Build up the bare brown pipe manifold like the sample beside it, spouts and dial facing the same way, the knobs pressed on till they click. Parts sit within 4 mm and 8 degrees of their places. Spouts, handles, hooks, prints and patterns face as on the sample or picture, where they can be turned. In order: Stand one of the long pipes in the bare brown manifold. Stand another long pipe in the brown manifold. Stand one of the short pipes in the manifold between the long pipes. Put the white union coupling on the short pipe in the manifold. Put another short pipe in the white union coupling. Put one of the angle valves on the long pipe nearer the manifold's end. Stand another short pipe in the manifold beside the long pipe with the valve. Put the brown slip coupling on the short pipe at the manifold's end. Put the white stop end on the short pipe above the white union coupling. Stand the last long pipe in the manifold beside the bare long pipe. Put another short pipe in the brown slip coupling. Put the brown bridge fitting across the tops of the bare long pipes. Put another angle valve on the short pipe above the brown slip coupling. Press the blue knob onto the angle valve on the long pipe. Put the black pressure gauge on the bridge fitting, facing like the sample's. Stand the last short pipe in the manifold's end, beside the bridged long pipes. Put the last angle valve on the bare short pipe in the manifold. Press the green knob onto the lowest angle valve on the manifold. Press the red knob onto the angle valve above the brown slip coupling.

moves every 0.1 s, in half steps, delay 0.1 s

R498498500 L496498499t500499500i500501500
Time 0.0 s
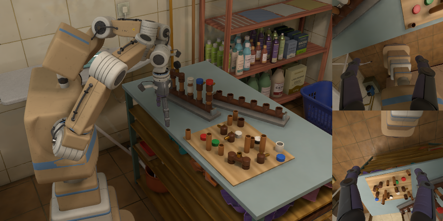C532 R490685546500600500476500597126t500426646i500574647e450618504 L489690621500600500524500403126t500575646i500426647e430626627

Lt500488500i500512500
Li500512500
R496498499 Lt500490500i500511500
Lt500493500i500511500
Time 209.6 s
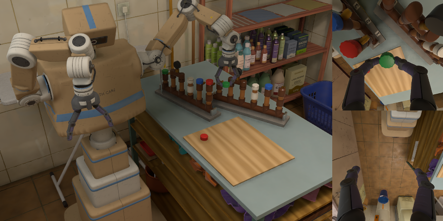C532 R429675508500600500587500549126t500426646i500574647e379611531 L564705644499600499599501514027t500521644i500477646e519622674

L491456598502496500500
L488476601502496500500
L489504593502496500500
L493544568
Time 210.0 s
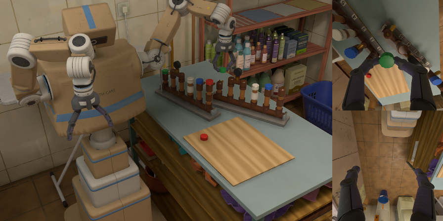C532 R429675508500600500587500549126t500426646i500574647e379611531 L563697666498600499598502517027t500521644i500477646e510619678

L495574534
L496572512502500500500
L497552504
L498524500
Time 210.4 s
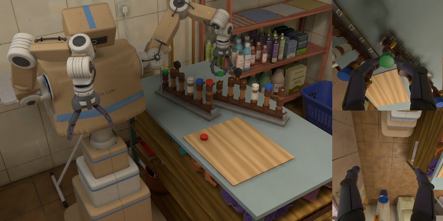C532 R429675508500600500587500549126t500426646i500574647e379611531 L562711675498600500598502518027t500521644i500477646e511626685

L496506499
hold
hold
hold
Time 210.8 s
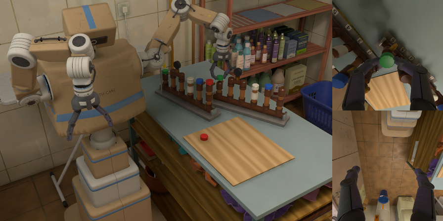C532 R429675508500600500587500549126t500426646i500574647e379611531 L562714675498600500598502519027t500521644i500477646e511627686

L498504502502500500500
L498514502502500502500
L498520502
L498522502
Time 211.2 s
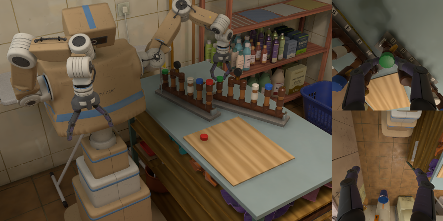C532 R429675508500600500587500549126t500426646i500574647e379611531 L562717675497600501598503519027t500521644i500477646e512628686

L498524500
L498526500
L498520502
L498512502
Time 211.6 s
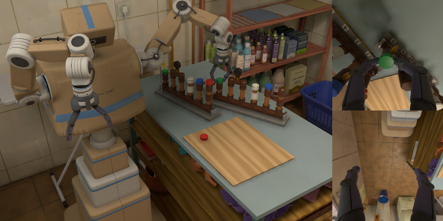C532 R428675507500600500587500549126t500426646i500574647e379611531 L562719675497600501598502519027t500520643i500476645e514630687

hold
L498512502
hold
hold
L498496502
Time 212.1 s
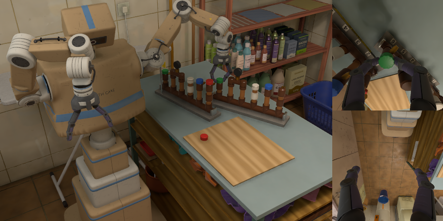C532 R429675508500600500587500549126t500426646i500574647e379611531 L562719675497600501598503519027t500520643i500476645e514630686

L498492502
hold
hold
hold
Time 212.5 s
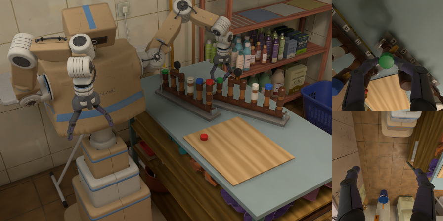C532 R429675508500600500587500549126t500426646i500574647e379611531 L562718676496600501598503519027t500520644i500476646e513629686

hold
Lt500469483i500548471
Lt500488496i500519494
Lt500501500i500499500
Lt500503500i500498500
Lt500504500i500496500
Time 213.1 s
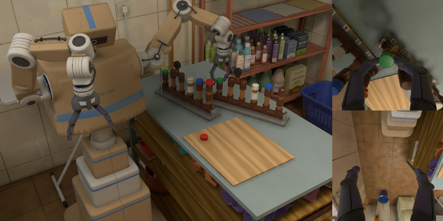C532 R429675508500600500587500549126t500426646i500574647e379611531 L562718676497600501598503519031t500522644i500474646e513629686

Lt500511501i500492500
Lt500511501i500491500
Lt500507501i500495500
Lt500503501
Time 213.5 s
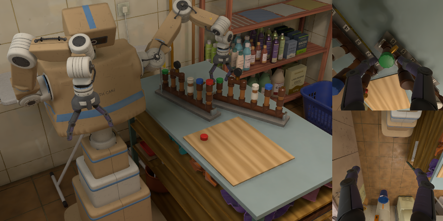C532 R429675508500600500587500549126t500426646i500574647e379611531 L562718676497600501598503519050t500533645i500466646e513629686

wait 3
L496492501
L496472499
L498448500
L496422497
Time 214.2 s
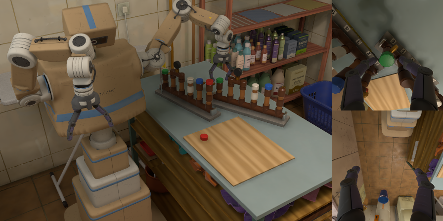C532 R429675508500600500587500549126t500426646i500574647e379611531 L562716676497600501598503519052t500535646i500466646e512628686

L495406491500502500500
L494412467502508498500
L494428439505512497500
L494464414506518497500
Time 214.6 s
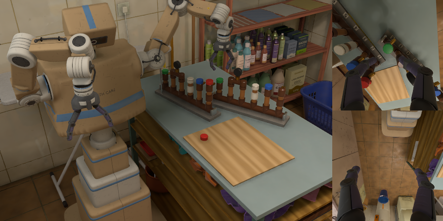C532 R429675508500600500587500549126t500426646i500574647e379611531 L562700674497600502598502517052t500535646i500466646e509618679

L491498402508522497500
L490514398509522495500
L488518397507522495500
L480520396506522497500
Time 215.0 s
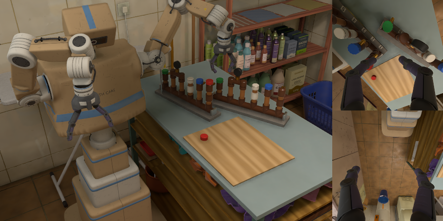C532 R429675508500600500587500549126t500426646i500574647e379611531 L561695652502600509600498501052t500535646i500466646e511615671

L474520399508522497500
L466522398508522497500e544504444
L459520401508522497500e539506437
L452520407508522499500e532504428
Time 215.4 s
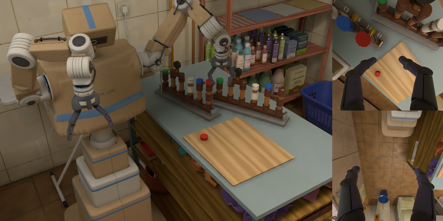C532 R429675508500600500587500549126t500426646i500574647e379611531 L556700629507598517599496484052t500535646i500466646e519614660

L446520410508522499500e527502419
L441520413508522499500e522504412
L439526415508520499500e517508403
L444542424508518501500e522524402
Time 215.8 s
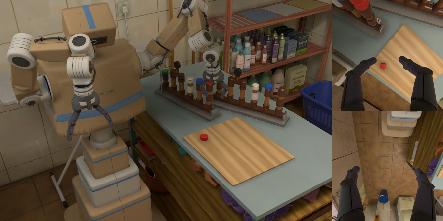C532 R429675508500600500587500549126t500426646i500574647e379611531 L545705609511597523594497467052t500535646i500466646e525614642

L452560437506516501500e529540405
L466580455504512501500e537556420
L479594475e543572435
L489600490500502502500e541574451
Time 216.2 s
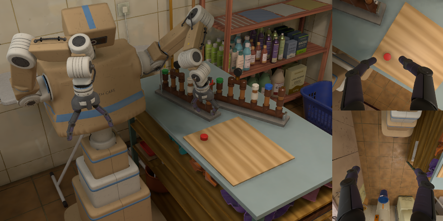C532 R429675508500600500587500549126t500426646i500574647e379611531 L535718595515595528590499455052t500535646i500466646e531622621

L496594499
L498572502
L498548502
L498524502
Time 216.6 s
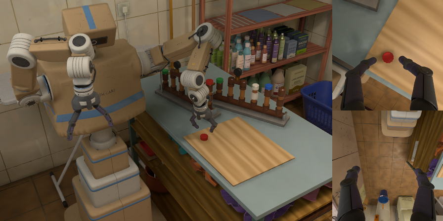C532 R429675508500600500587500549126t500426646i500574647e379611531 L534738593514595528589500455052t500535646i500466646e537635611

hold
hold
hold
L500510502t500495500i500505500
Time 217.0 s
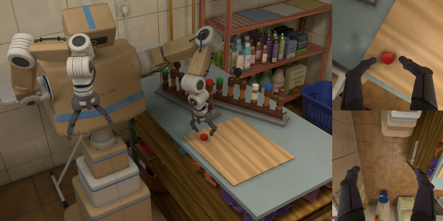C532 R429675508500600500587500549126t500426646i500574647e379611531 L534742593514595528589500455052t500535646i500466646e538637610

L500524502
L498524500498498500500t500495500
L498518500t500495500i500505500
L498510502t500495500i500505500
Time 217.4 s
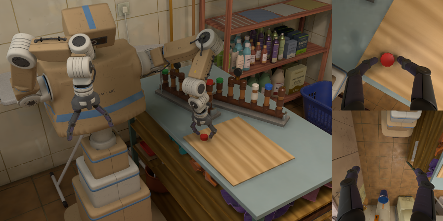C532 R429675508500600500587500549126t500426646i500574647e379611531 L535746593514595527589500455043t500530646i500470646e538640609

Lt500495500
Lt500495500i500504500
Lt500495500i500504500
Lt500496499i500506499
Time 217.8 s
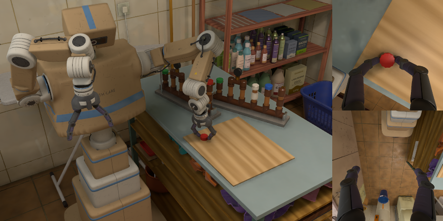C532 R429675508500600500587500549126t500426646i500574647e379611531 L535748593514595527590500455033t500524646i500474647e539641609

Lt500488496i500519494
Lt500480491i500531487
Lt500478490i500533485
Lt500477490i500534485
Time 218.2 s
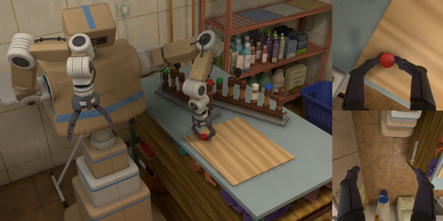C532 R429675508500600500587500549126t500426646i500574647e379611531 L535748593514595527590500455029t500522646i500476646e539641609

Lt500478491
hold
hold
L500472502500502498500t500468483i500548471
L507448505500506500500t500459474i500557456
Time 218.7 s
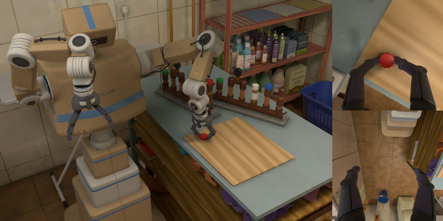C532 R429675508500600500587500549126t500426646i500574647e379611531 L535748593514595527590500455029t500521645i500476646e539641609

L532434515498516502500t500458473i500557455
L559432526497526504500
L576440533497534506500e513482585
L588448534497540504500e511494582
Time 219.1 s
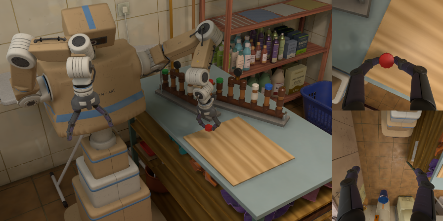C532 R429675508500600500587500549126t500426646i500574647e379611531 L542735596515596524584500445027t500520645i500476646e539633621

L590452537500542502500e500488571
L590452537500542502500e490482557
L590452535498542500500e491486551
L592452537498542498500
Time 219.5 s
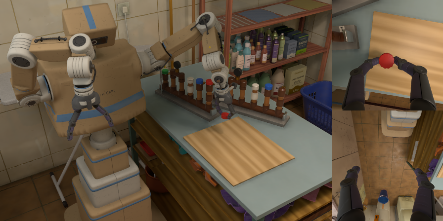C532 R429675508500600500587500549126t500426646i500574647e379611531 L562725604518597517563502422027t500520645i500476646e539631638

L594452539498542498500
L594452539500542498500
L596452537501542496500
L594452535501542494500
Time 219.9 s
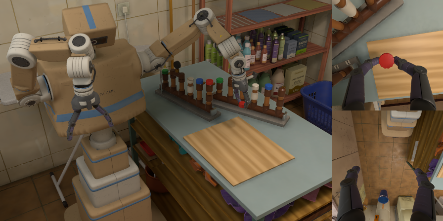C532 R429675508500600500587500549126t500426646i500574647e379611531 L583715612521597508536500407027t500520645i500476646e538630648

L594450537501542494500
L592452537501542494500
L594450537501542494500
L592452537501542492500
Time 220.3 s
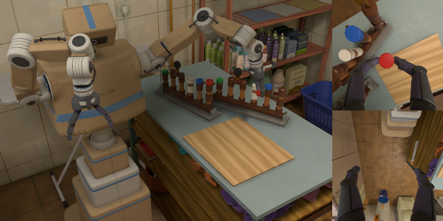C532 R429675508500600500587500549126t500426646i500574647e379611531 L604706620524597501505499400027t500520645i500476646e538629646

L592458535501542490500
L584468534501538490500
L557492524503528492500
L530514514503516494500
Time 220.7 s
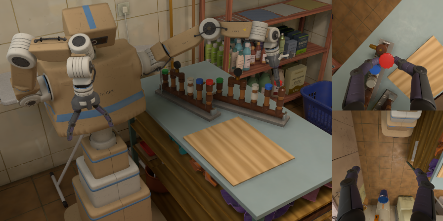C532 R429675508500600500587500549126t500426646i500574647e379611531 L624698627527596493474500403027t500520645i500476646e543637635

L509514507
L499504504498502498500t500460475i500558454
hold
hold
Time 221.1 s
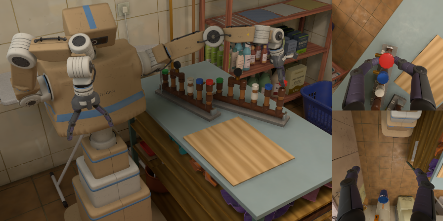C532 R429675508500600500587500549126t500426646i500574647e379611531 L629700629529595492467502406027t500520645i500476646e546642635

hold
hold
L492496499
hold
hold
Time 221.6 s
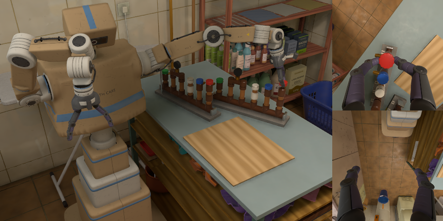C532 R429675508500600500587500549126t500426646i500574647e379611531 L629700629529595492467502406027t500520645i500476646e545642635

hold
L494498501t500459474i500557456
L496506501502498500500
L496514501504498503500
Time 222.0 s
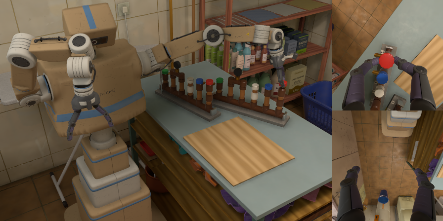C532 R429675508500600500587500549126t500426646i500574647e379611531 L628701629529595492467502406027t500520645i500476646e545642635

L496520501
L494522501
L494524501
L494526501
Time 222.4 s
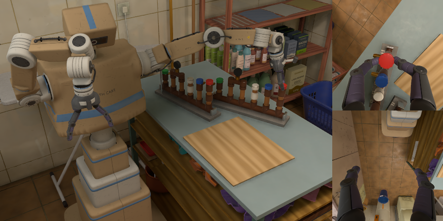C532 R429675508500600500587500549126t500426646i500574647e379611531 L628705629528596493468503405027t500519644i500476646e546644634

L495522503
L497518504
L497516504
hold
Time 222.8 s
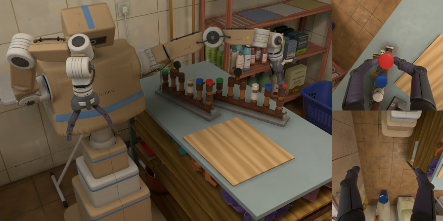C532 R429675508500600500587500549126t500426646i500574647e379611531 L628705629529595494468504405027t500519644i500475646e546644634

hold
L497518504
L497520504
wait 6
L497498506500500502500
L497496508
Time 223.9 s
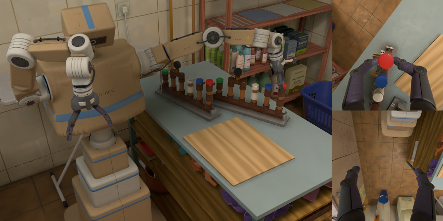C532 R429675508500600500587500549126t500426646i500574647e379611531 L628705629529595494468504405027t500519644i500475646e546644634

L497498506
hold
hold
hold
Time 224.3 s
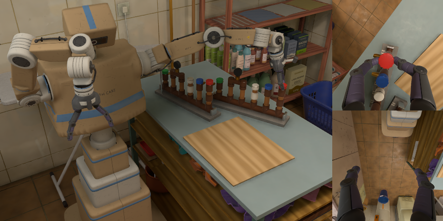C532 R429675508500600500587500549126t500426646i500574647e379611531 L629704629528596494468503405027t500519644i500476646e546643635

Lt500468483i500549471
Lt500488496i500520494
Lt500501500i500499500
Lt500503500i500498500
Lt500504500i500496500
Lt500507501i500496500
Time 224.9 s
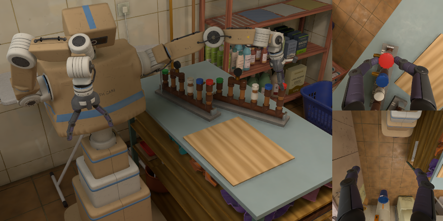C532 R429675508500600500587500549126t500426646i500574647e379611531 L628705629528596494468503405033t500522644i500473647e546643635

L494496501500500500500t500508501i500497500
Lt500505501i500499500
hold
hold
